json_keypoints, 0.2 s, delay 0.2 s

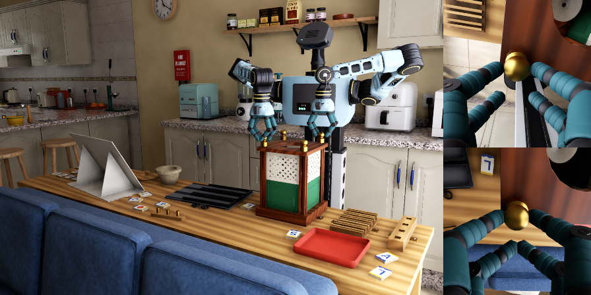R 562 -67 302, 0 0 -100, 6 100 0, 20, tips 18 -19 130, 19 18 131, -19 6 127, -19 -6 127. L 387 111 304, 0 0 -100, 2 -100 0, 26, tips 18 21 131, 19 -21 131, -19 -21 131, -19 21 130. Base. Camera 1854 474 556, -86 -47 -20, -48 88 -2
{"right": {"points": [562.4, -66.8, 422.3, 560.9, -86.7, 302.3, 563.4, -46.3, 302.4], "thumb": [18.5, -18.8, 130.4], "index": [18.6, 17.9, 131.0], "middle": [-18.6, 5.9, 126.9], "ring": [-18.6, -5.6, 127.1]}, "left": {"points": [387.1, 111.3, 424.0, 387.6, 87.9, 304.0, 386.5, 134.4, 304.0], "thumb": [18.5, 21.5, 130.6], "index": [18.6, -21.2, 130.9], "middle": [-18.6, -21.3, 130.8], "ring": [-18.6, 21.3, 130.4]}, "base": [0.0, 0.0, 0.000]}

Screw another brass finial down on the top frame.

{"right": {"points": [560.4, -74.4, 422.7, 547.7, -101.3, 302.7, 572.8, -47.1, 302.8], "thumb": [18.4, -30.5, 130.5], "index": [18.6, 29.0, 130.2], "middle": [-18.6, 22.6, 129.1], "ring": [-18.6, -22.3, 129.3]}, "left": {"points": [386.9, 111.3, 424.1, 387.5, 88.4, 304.2, 386.4, 133.9, 304.1], "thumb": [18.5, 21.4, 131.4], "index": [18.6, -20.5, 130.8], "middle": [-18.6, -14.6, 131.1], "ring": [-18.6, 14.6, 130.7]}, "base": [-0.1, 0.2, 0.000]}
